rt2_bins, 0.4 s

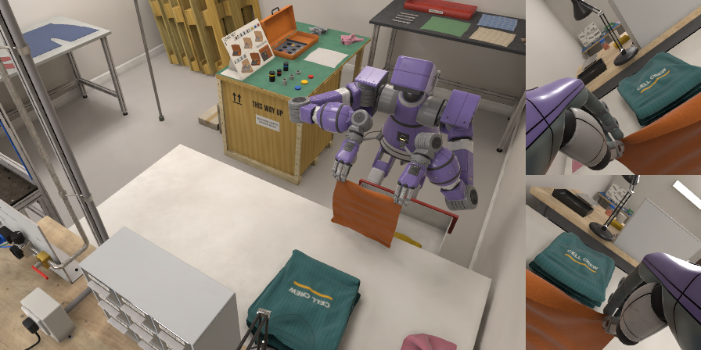R 503 -84 1062, 24 0 -97, 97 0 24, 0, tips 16 42 122, 21 57 125, 5 57 124, -12 54 121. L 503 129 1062, 24 0 -97, -97 1 -24, 0, tips 16 -43 122, 21 -57 125, 4 -57 124, -13 -54 122. Base. Camera 1580 289 2067, -62 -42 -67, -55 83 -2

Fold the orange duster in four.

0 132 128 116 128 132 128 255 128 128 128 128 128 128 128 128 128 128 128 128 132 128 116 128 131 128 255 128 128 128 128 128 128 128 128 128 128 128 128 128 128 128
